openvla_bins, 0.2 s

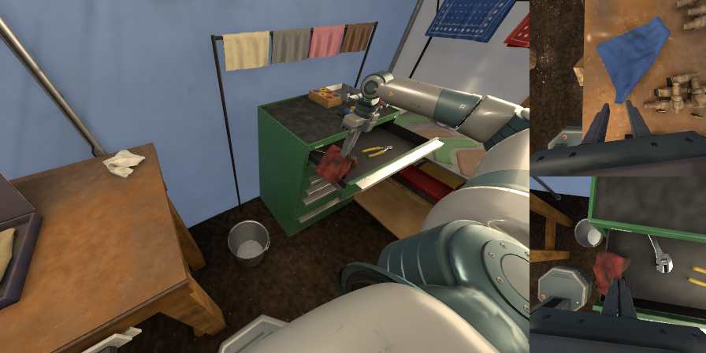R 322 -95 737, -7 70 71, 86 -32 39, 3. L -851 348 236, -12 75 65, -64 -56 52, 38. Base. Head -30 45. Camera 586, 0 -71 -71

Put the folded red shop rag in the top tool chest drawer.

137 130 136 126 122 134 0 128 128 128 128 128 128 76 128 128 128 128 128
